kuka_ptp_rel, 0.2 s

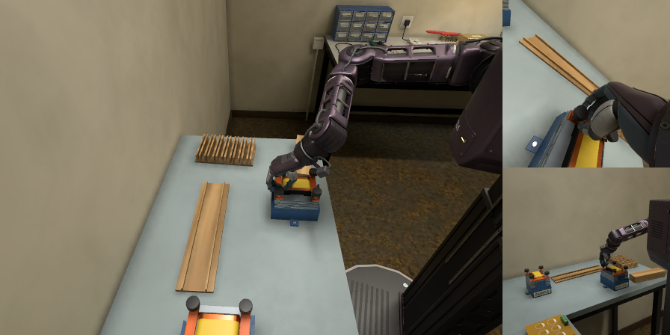R joints 83 5 -106 95 43 -72 91, 491 114 113, 0 -1 -100, 98 20 0, 14, tips 8 26 102, 17 62 105, 4 44 99, -8 35 47, -18 35 43. Torso joints 750. Base. Camera 382 652 662, 25 -71 -66, -94 -34 1

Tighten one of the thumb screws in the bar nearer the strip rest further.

PTP_REL {A1 0.71, A2 0.43, A3 0.14, A4 0.90, A5 0.53, A6 -0.24, A7 0.16}
GRIP(40.7)
SET_thumb({thumb_x 2.1, thumb_y -4.7, thumb_z 1.4})
SET_index({index_x 1.4, index_y 1.6, index_z 0.0})
SET_middle({middle_x 0.9, middle_y 12.8, middle_z 1.6})
SET_ring({ring_x 0.0, ring_y -1.1, ring_z 2.0})
SET_little({little_x 0.0, little_y -0.3, little_z 3.4})
SET_base({forward -0.3, left 0.1, turn_left 0.11})
